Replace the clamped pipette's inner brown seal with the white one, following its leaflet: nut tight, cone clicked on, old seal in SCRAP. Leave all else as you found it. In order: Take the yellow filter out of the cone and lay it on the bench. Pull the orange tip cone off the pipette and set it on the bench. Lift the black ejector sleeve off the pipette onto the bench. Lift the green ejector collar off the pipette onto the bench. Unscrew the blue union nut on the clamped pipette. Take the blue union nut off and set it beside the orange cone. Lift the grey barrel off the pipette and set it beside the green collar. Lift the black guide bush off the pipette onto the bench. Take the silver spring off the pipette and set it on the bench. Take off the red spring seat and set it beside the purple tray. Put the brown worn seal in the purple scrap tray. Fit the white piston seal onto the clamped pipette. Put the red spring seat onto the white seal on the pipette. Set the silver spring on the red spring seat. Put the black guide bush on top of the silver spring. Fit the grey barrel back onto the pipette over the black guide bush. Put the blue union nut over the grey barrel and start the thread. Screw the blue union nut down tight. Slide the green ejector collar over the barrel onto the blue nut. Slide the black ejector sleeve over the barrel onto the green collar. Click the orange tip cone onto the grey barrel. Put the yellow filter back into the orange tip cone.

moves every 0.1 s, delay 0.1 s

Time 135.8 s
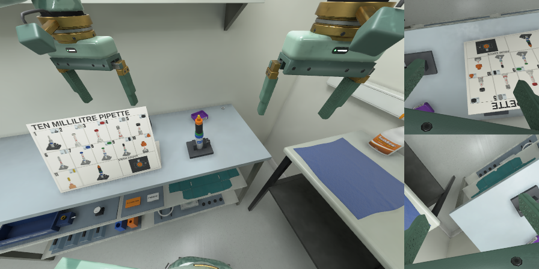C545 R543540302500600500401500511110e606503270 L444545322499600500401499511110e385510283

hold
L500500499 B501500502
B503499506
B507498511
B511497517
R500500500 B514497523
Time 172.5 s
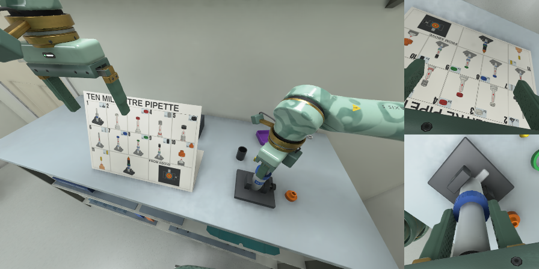C545 R545591300500600500568500573040e613534273 L443544311499600500401499512110e383499270

R499499499500442500500
R499499499500441500500
R499499499500441500500
R499499499500442500500
R499499498500442500500
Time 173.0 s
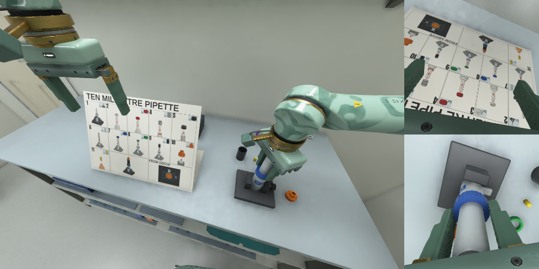C545 R545591300500600500464500593040e612528273 L443544311499600500401499512110e383499270

R499499498500442500500
R499499498500442500500
R500499498500446500500
R500499498499466500500
hold
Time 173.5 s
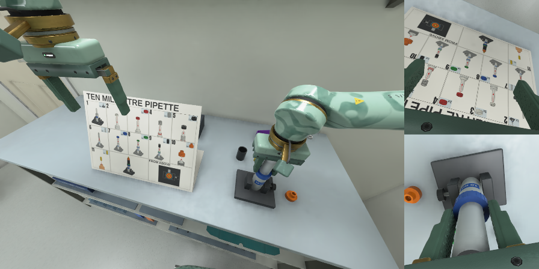C545 R545591300500600500401500512040e611523272 L443544311499600500401499512110e383499270

R500499498500498500500
hold
R500499498500501500511
hold
hold
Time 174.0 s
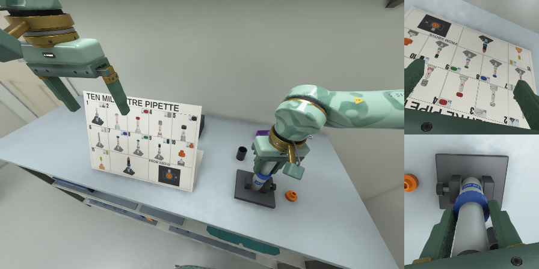C545 R545591299500600500400500501048e611523272 L443544311499600500401499512110e383499270

hold
R500500500500504500500
R500500500500525500500
R500500499500547500500
R500501499500556500500
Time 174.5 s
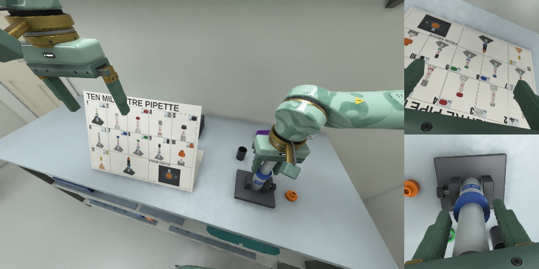C545 R545591299500600500402500518051e611523272 L443544311499600500401499512110e383499270

R500500500500558500500
R500500500500558500500
R500500499500558500500
R500500500500558500500
R500500500500558501500
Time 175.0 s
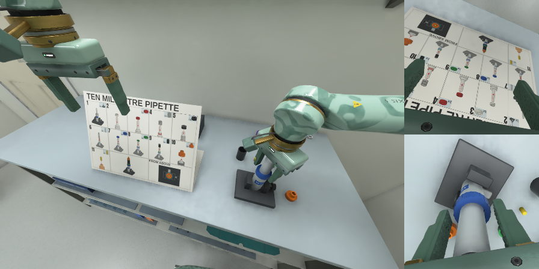C545 R545591299501600500471500596051e612529273 L443544311499600500401499512110e383499270

R500499500501558500500
R500499499500558500500
R499500499500558500500
R500500500500558500500
R500500500500558500500
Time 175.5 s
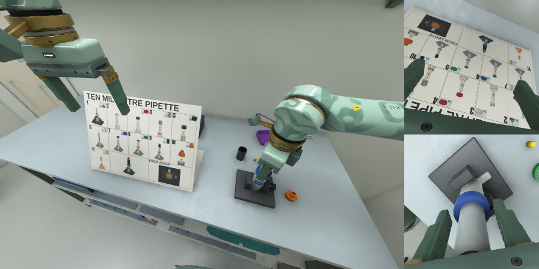C545 R545591299500600500573500569051e613535273 L443544311499600500401499512110e383499270

R500500499500558500500
R500500499500558500500
R500500499500558499500
R500500500500558499500
R500500500500558500500
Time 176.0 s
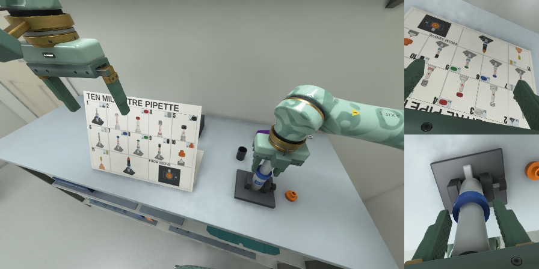C545 R545591299500600500594500466051e613542274 L443544311499600500401499512110e383499270

R500500500500558500500
R500499499500558500500
R500499499500558499500
R500500500500554499460
R500500500500534500460
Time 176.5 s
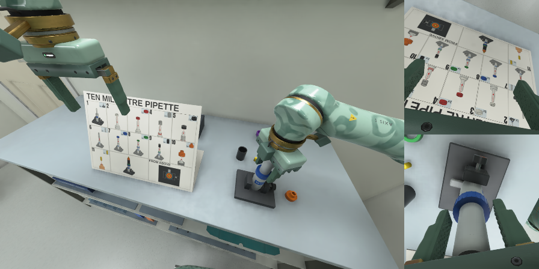C545 R545591300500600500511500401051e612549274 L443544311499600500401499512110e383499270

R500500499500512500460
hold
R500500500500495500500
R500500500500474500500
R500500500500453500500
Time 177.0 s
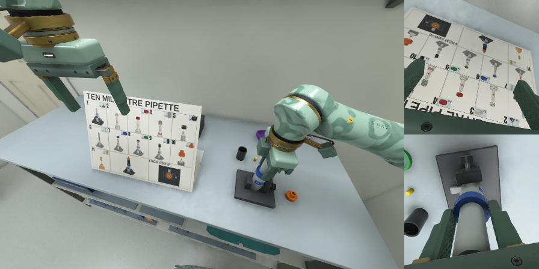C545 R545591300500600499483499401041e611551274 L443544311499600500401499512110e383499270

R500500500500444500500
R500500500500442500500
R500500500500442500500
R500500500500442500500
R500500500500442500500
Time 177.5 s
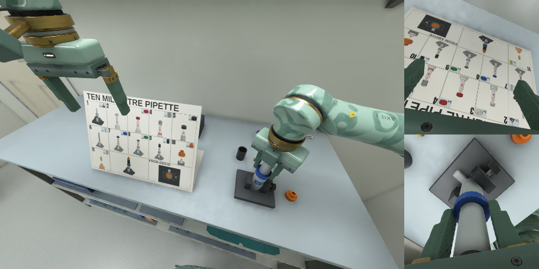C545 R545591300500600500574499433041e612544274 L443544311499600500401499512110e383499270

R500500500500442500500
R500500500500442500500
R500500500500442500500
R500500500500442500500
R500500500500442500500
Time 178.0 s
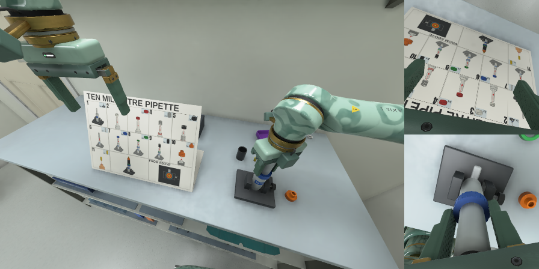C545 R545591300501600500593500537041e613536274 L443544311499600500401499512110e383499270

R500500500500441500500
R500500500500441500500
R500500500500442500500
R500500500500442500500
R500500500500442500500
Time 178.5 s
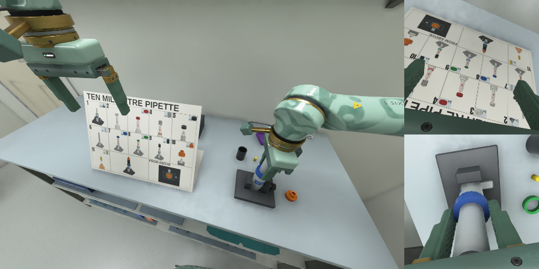C545 R545591300500600500508500600041e612530273 L443544311499600500401499512110e383499270

R500499500500442500500
R500499500500442500500
R500499500500442500500
R500499500500442500500
R500499500500446499500
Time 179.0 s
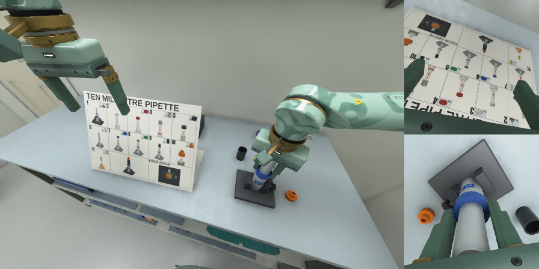C545 R545591300500600500414500552041e612525273 L443544311499600500401499512110e383499270

R500499500500466499500
R500500500500488500500
hold
hold
R500500500500500500511
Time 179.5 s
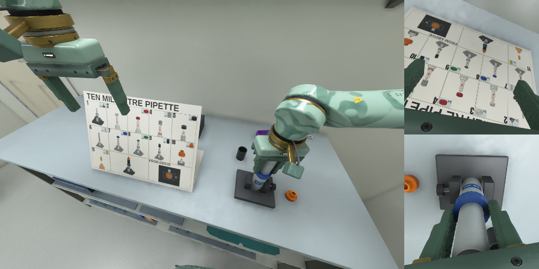C545 R545591300500600500400500502041e611523273 L443544311499600500401499512110e383499270

hold
hold
hold
R500499499500513500500
R500500499500537500500
R500501500500553500500
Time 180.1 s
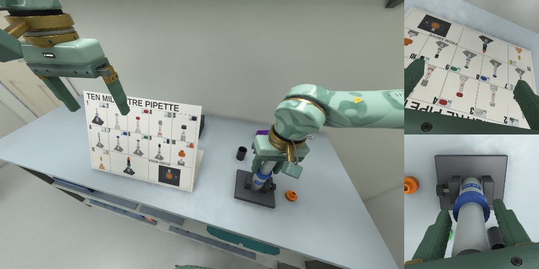C545 R545591300500600500400500510052e611523272 L443544311499600500401499512110e383499270

R500501500500558500500
R500500499500558500500
R500499499500558500500
R500500499500558500500
R500500500500558500500
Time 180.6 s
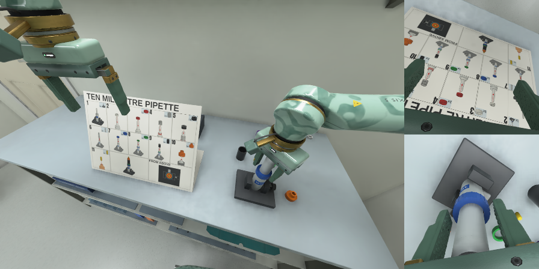C545 R545591300500600500460500592052e612528273 L443544311499600500401499512110e383499270

R500500500500558500500
R500500499500558500500
R500499499501558500500
R500499499500558500500
R500500500500558500500
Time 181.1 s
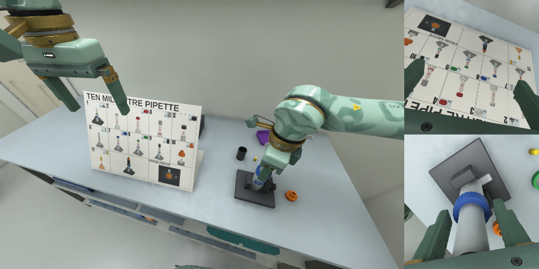C545 R545591300500600500565500576052e613534273 L443544311499600500401499512110e383499270

R500500500500558500500
R500500499500558500500
R500500499500558499500
R499500500500558499500
R499500500500558500500
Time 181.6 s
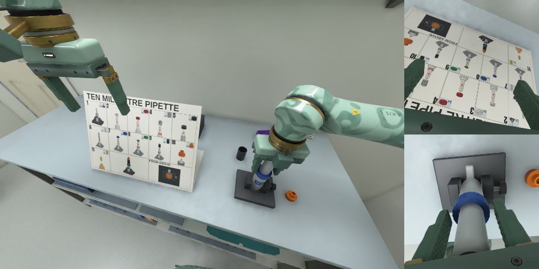C545 R545591300500600500597500476052e613541274 L443544311499600500401499512110e383499270

R500500499500558500500
R500500499500558500500
R500500499501558500500
R500500500500558500500
R500499500500545500460
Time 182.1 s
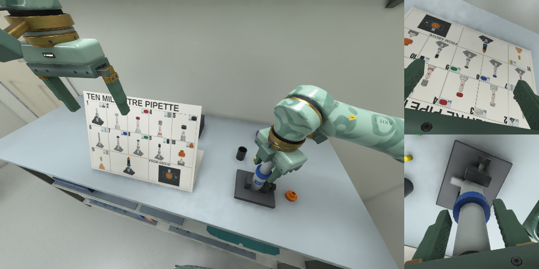C545 R545591300500600500522500402052e612549274 L443544311499600500401499512110e383499270

R500499499500521500460
R500500499500505500460
R500500500500500500490
R500500500500486500490
R500500500500463500490
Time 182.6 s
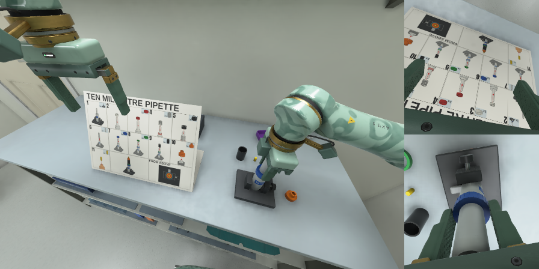C545 R545591300500600500480500402042e611552274 L443544311499600500401499512110e383499270

R500500500500447499500
R500500500500442499500
R500500500500442500500
R500500500500442500500
R500500500500442500500
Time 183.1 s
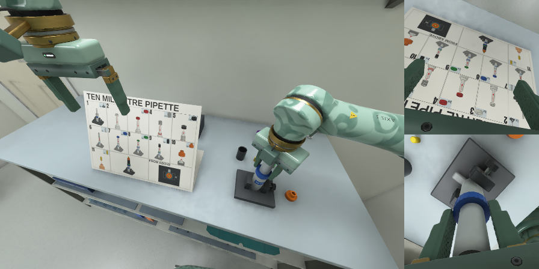C545 R545591300500600500566500425041e612544274 L443544311499600500401499512110e383499270

R500500500500442500500
R500500500500441500500
R500500500500441500500
R500500500500442500500
R500500500500442500500
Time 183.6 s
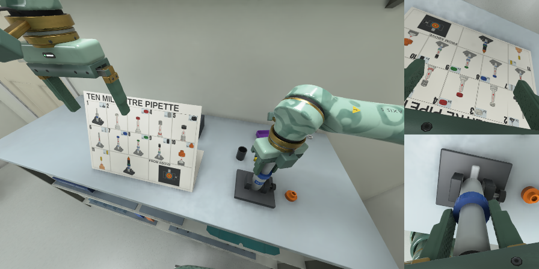C545 R545591300500600500596500527041e613537274 L443544311499600500401499512110e383499270

R500500500500442500500
R500500500500442500500
R500500500500442500500
R500500500500442500500
R500500500500442500500
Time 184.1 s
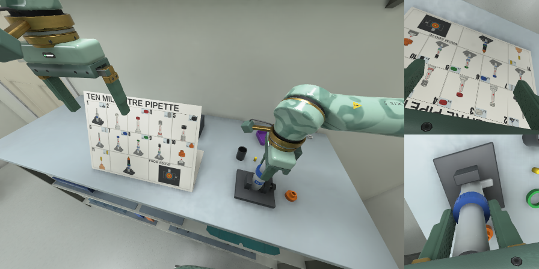C545 R545591300500600500519500598041e612531273 L443544311499600500401499512110e383499270

R500500500500441500500
R500500500500442500500
R500499500500442500500
R500499500500442500500
R500499500500442500500
